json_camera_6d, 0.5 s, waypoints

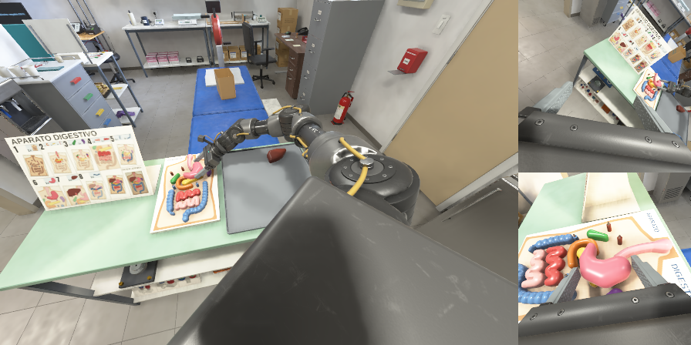R -288 -21 805, -76 56 32, -27 -72 63, 92. L -526 332 72, -36 -10 93, 71 -67 20, 110. Base. Head -50 49. Camera 1487, 0 -66 -75
{"right": {"position": [-0.288, -0.021, 0.805], "rotation": [-0.586, -0.398, -0.706, -0.272, -0.724, 0.634], "gripper": 0.092}, "left": {"position": [-0.526, 0.332, 0.072], "rotation": [-0.605, -0.733, -0.311, 0.710, -0.674, 0.204], "gripper": 0.110}, "base": [0.000, 0.000, 0.000], "head": [-0.875, 0.849]}

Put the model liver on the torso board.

{"right": {"position": [-0.244, -0.059, 0.786], "rotation": [-0.594, -0.384, -0.707, -0.289, -0.718, 0.633], "gripper": 0.092}, "left": {"position": [-0.526, 0.332, 0.072], "rotation": [-0.605, -0.733, -0.311, 0.710, -0.674, 0.204], "gripper": 0.110}, "base": [0.000, 0.000, 0.000], "head": [-0.875, 0.849]}
